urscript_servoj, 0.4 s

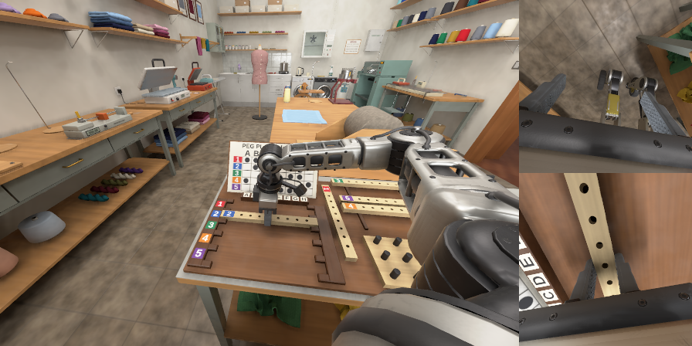R joints 84 66 -95 111 -96 81 -2, 402 -296 27, 0 0 -100, -74 68 0, 28. L joints -29 129 39 127 120 -74 55, 333 228 183, 0 0 -100, 0 -100 0, 110. Torso joints 346. Base. Head -36 33. Camera 112 -52 439, 68 -49 -55, -59 -81 0
servoj([1.4578, 1.1521, -1.6515, 1.9366, -1.6798, 1.4120, -0.0331]) # right
rq_move(191) # right
servoj([-0.5049, 2.2457, 0.6863, 2.2147, 2.0857, -1.2852, 0.9594]) # left
rq_move(0) # left
set_torso([0.346])
set_base([0.000, 0.000, 0.0000])
set_head([-0.6283, 0.5771])

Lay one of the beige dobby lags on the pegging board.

servoj([1.4574, 1.1523, -1.6514, 1.9370, -1.6808, 1.4119, -0.0327]) # right
rq_move(156) # right
set_base([0.000, 0.000, 0.0001])
